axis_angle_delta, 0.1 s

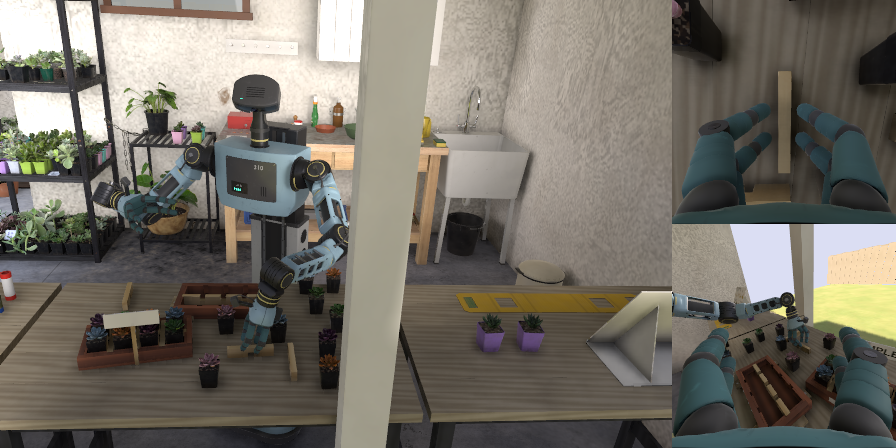R 480 -111 297, 16 98 -7, 98 -17 -12, 112, tips 19 -66 131, 19 66 131, -19 66 131, -19 -66 131. L 600 269 43, 15 -28 -95, -87 -49 1, 27, tips 19 21 131, 19 -22 131, -19 -22 131, -19 21 131. Base. Camera 1606 856 886, -87 -31 -39, -36 93 5

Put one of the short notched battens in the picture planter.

right position: 0.0 0.0 0.0; rotation: 0.20 -0.98 0.05 0.1
left position: 0.0 0.1 -1.8; rotation: 0.76 -0.63 -0.16 0.1; gripper: 2.2; thumb: 0.0 -0.1 0.0; index: 0.0 0.1 0.0; middle: 0.0 0.1 0.0; ring: 0.0 -0.1 0.0
base: 0.0 0.0 0.0
